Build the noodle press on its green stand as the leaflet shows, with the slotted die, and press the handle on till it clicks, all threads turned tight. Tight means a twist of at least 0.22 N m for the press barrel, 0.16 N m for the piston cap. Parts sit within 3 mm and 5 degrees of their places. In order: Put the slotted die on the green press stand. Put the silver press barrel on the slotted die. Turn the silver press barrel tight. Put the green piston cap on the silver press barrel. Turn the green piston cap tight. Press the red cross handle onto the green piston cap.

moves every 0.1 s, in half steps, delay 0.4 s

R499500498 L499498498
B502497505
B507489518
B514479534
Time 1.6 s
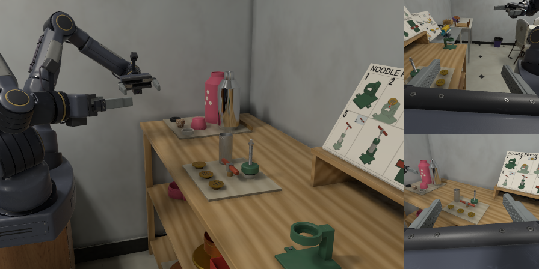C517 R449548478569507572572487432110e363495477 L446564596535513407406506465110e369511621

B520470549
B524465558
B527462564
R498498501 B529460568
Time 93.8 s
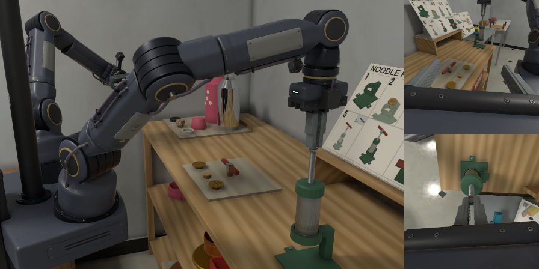C517 R557564442500600500591500540007e482522423 L444564602567513427426505433110e363511598

R497498500500616500500
R497498500500616500500
R497498500500616500500
R499498498500614500500
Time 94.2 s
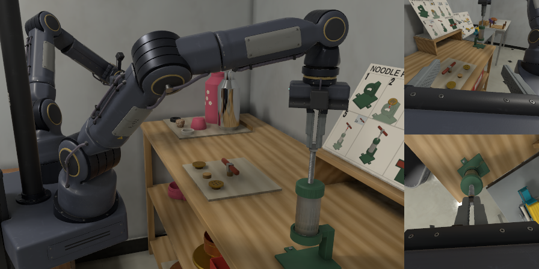C517 R557564442500600500591500458007e481518426 L444564602567513427426505433110e363511598

R499498498500616500500
R499498498500614500500
R499498498500614500500
R499498498500616500500e501496507
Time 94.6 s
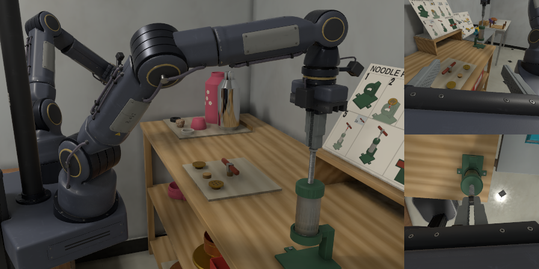C517 R557564442500600501526501403007e480516429 L444564602567513427426505433110e363511598

R499498498500614500500
R499498498500592500500
R497498497500568500500
R497498497500548500500
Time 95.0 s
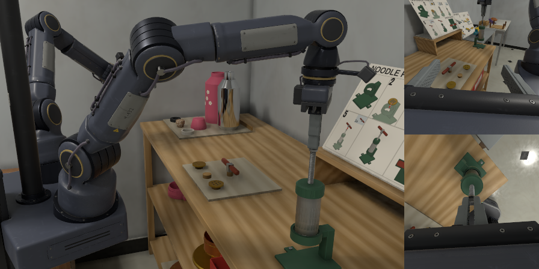C517 R557564442500600501443501418007e479514431 L444564602567513427426505433110e363511598

R497498497500532500500
R497498497500518500500
hold
hold
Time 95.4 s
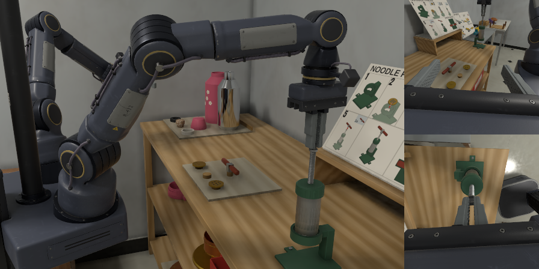C517 R557564442500600500406500466007e479513433 L444564603567513427426505433110e363511598

R499498498500502500514
hold
hold
hold
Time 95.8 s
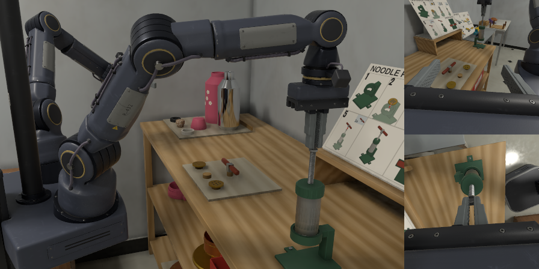C517 R557564442500600500403500476008e479513433 L444564602567513427426505433110e363511598

hold
hold
hold
hold
R497494500500492500500
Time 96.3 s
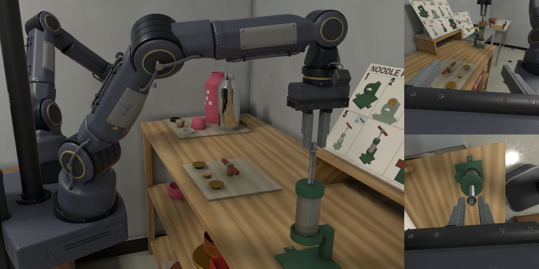C517 R557564442500600500403500476022e479513433 L444564602567513427426505433110e363511598

R497490500500480500500
R497482500500462500500
R497476503499446498522
R493474516497438497500
R488478536495434497500
R483488561492436494500
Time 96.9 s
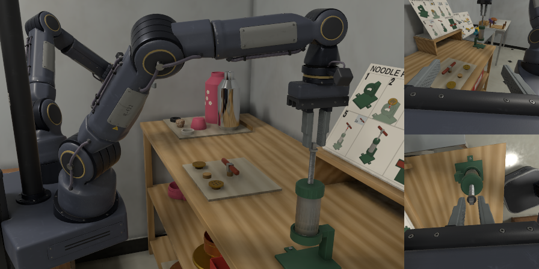C517 R557563442500600500406500466022e479513433 L444564602567513427426505433110e363511598

R478498580491436489500
R474508597494436487500
R474518603494438484500
R473522605496438483500
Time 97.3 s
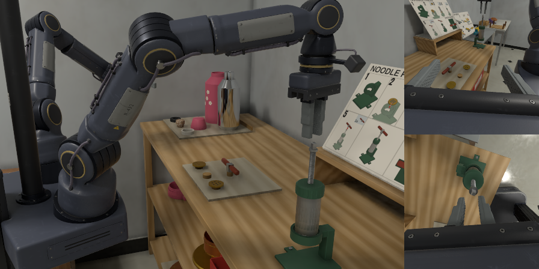C517 R555559447502600498432500427037e477511434 L444564602567513427426505433110e363511598

R473524608497436484500e487490503
R474528610500436484500e496498501
R474530610502436483500e501500502
R472532610504436483500e507504502
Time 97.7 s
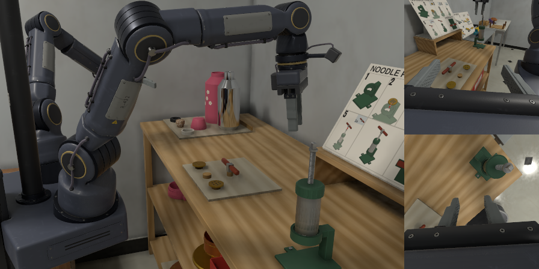C517 R550561468515599496473500404044e471506437 L444564602567513427426505433110e363511598

R473532605507438484500e517510499
R473536608510436484500
R472540607511436485500
R472542607513436487500
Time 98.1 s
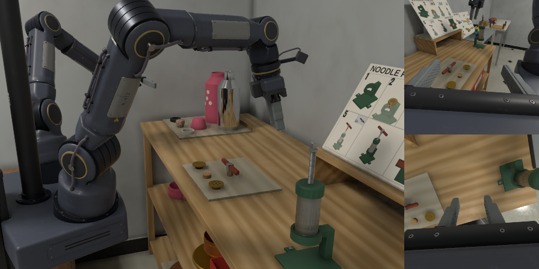C517 R545568493526596506521500402044e471506438 L444564603567513427426505433110e363511598

R472544607513436487500
R470548601514438488500
R468552597516438492500
R472558594516438494500
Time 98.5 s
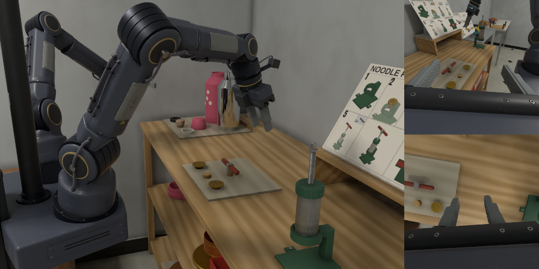C517 R539576516530592526565500424044e480511437 L444564603567513427426505433110e363511598

R472562588517438496500
R471570581519438497500
R471578571517438499500
R475580555516444500500
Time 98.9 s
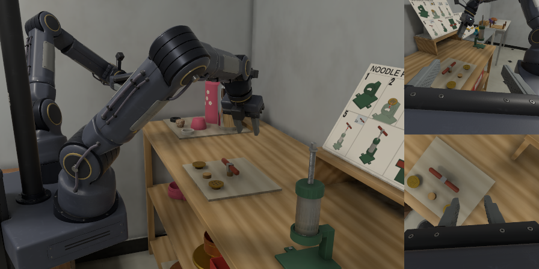C517 R533587539519586547593500462044e496525440 L444564603567513427426505433110e363511598

R481572539514452501500
R487554522510464502500
R491536510507476502500
R497514503
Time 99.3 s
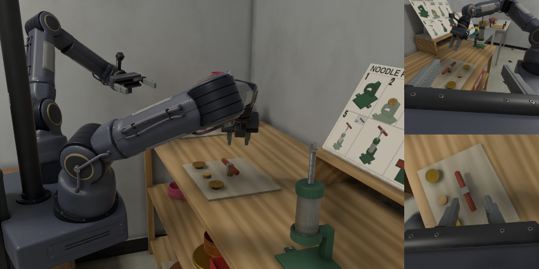C517 R526604556494579561600501508044e512550446 L444564603567513427426505433110e363511598

hold
hold
hold
hold
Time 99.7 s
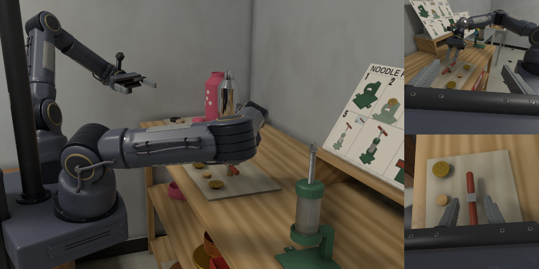C517 R524614560479575563595501532044e516564448 L444564603567513427426505433110e363511598

hold
R500498497
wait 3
R497506503
R495516509
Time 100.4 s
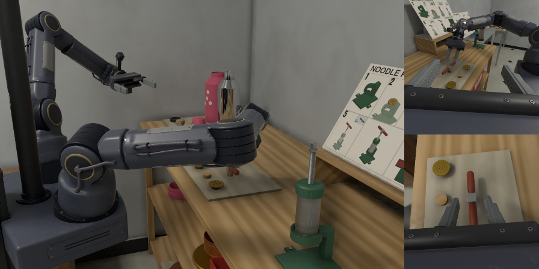C517 R524614560479575563595501531044e516564448 L444564603567513427426505433110e363511598

R492528515502500499500
R491538518
R490542519
R491536518
R495524512
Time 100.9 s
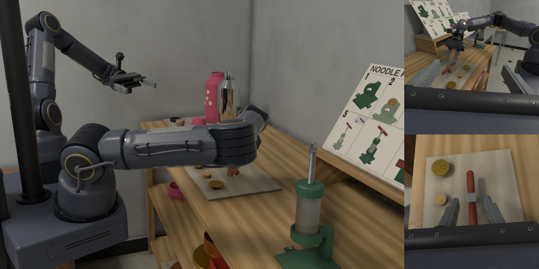C517 R524617562479575563595500531044e516565450 L444564603567513427426505433110e363511598

R498514507
R498506501
hold
hold
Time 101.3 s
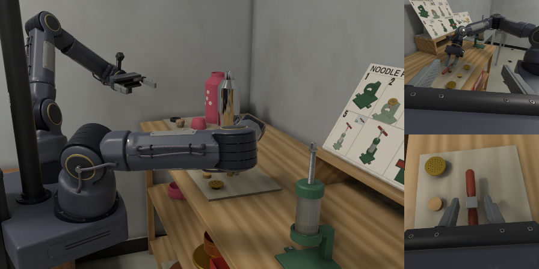C517 R522625566479575563595500531044e517570453 L444564603567513427426505433110e363511598

R499498498500500500460
R497498500500500500460
R497498500500500500460
R499498498499500498460
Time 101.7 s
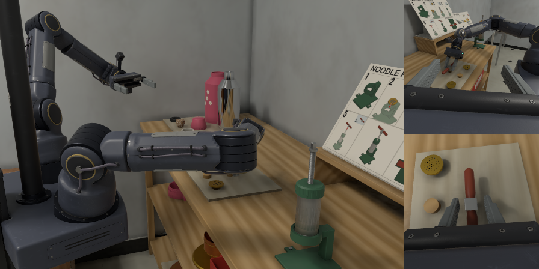C517 R522627566479575563595500531044e517570454 L444564603567513427426505433110e363511598

hold
hold
hold
hold
hold
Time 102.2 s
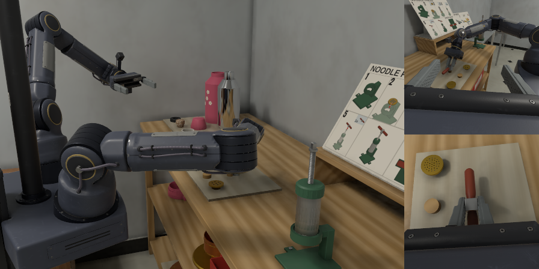C517 R522627567480575563595500531020e517570454 L444564603567513427426505433110e363511598

hold
R499490498
R499480498
R499464498500504500500
R502446496501512502500
R505430491503524500500
R509420482502538499500
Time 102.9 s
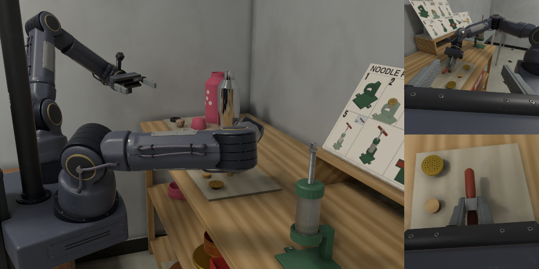C517 R522624566480575563595500531020e517569454 L444564603567513427426505433110e363511598

R513416469500550500500
R518418456500558500500
R522424442500562500500
R523426434500564500500
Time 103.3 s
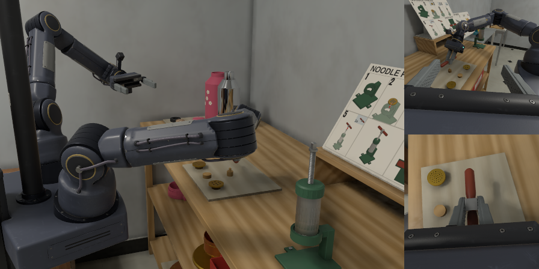C517 R524611565491575566599499514020e514555450 L444564603567513426426505433110e363511598

R524432425500566500500
R526438421500566500500
R528440414501566502500
R525444411501566502500
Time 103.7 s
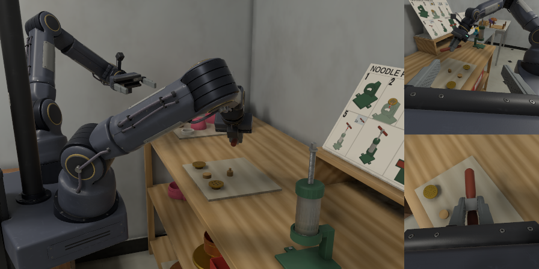C517 R528594553521575563595499469020e498525444 L444564603567513426426505433110e363511598

R525452409500564500500
R524454407500564500500
R523456406500564500500
R522458404498564501500
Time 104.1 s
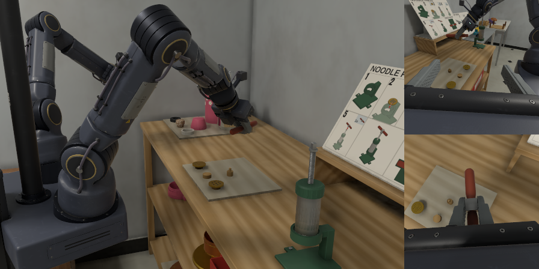C517 R535580532551574543564500423020e475505444 L444564603567513426426505433110e363511598

R522460401498564501500
R521462397500566500500
R518466397499566498500
R518464394499568498500
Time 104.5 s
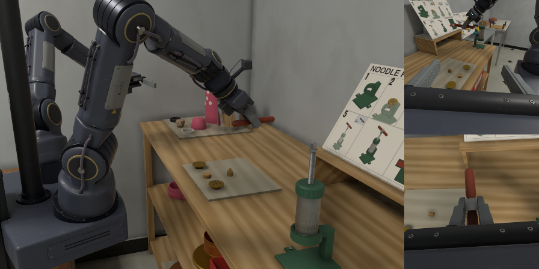C517 R539572515564575518527500404020e461499444 L444564603567513426426505433110e363511598

R518468397498566501500
R517470392498568501500
R515472393498568501500
R513474393500568500500
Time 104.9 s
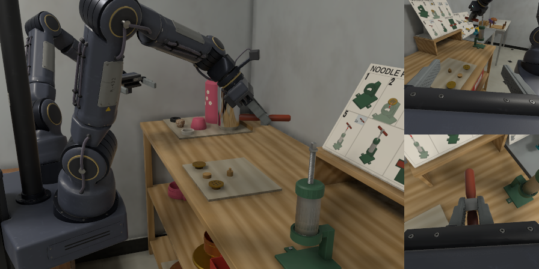C517 R543564492566574485478500402020e456498443 L444564603567513427426505433110e363511598

R512480396500566500500
R512482399498564501500e546518496
R509488411498556501500
R506494422498548501500
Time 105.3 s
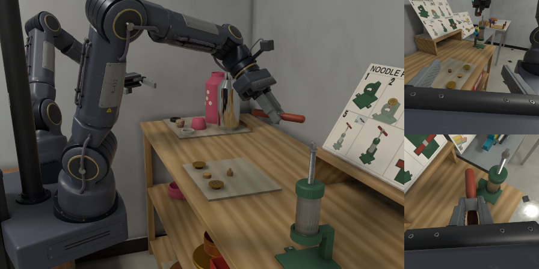C517 R547558470550574456433501426020e460499444 L444564603567513427426505433110e363511598

R503498448500534500500
R501500470500520500500
R500500487499508498500
R499500496
